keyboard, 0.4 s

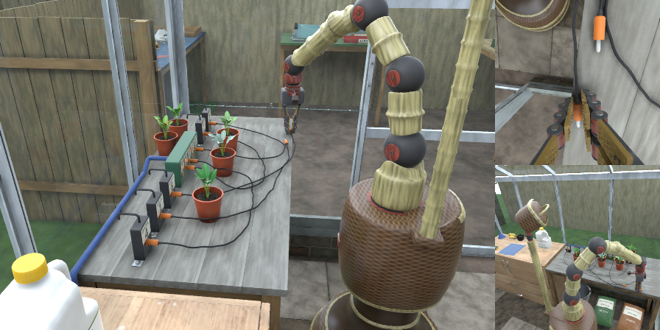R 183 666 1658, 0 100 6, -100 0 -8, 13. Base. Camera 691, 0 45 89, 100 0 0

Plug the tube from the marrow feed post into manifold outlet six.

> a31 r34 s28 i7 q8 j5 x13
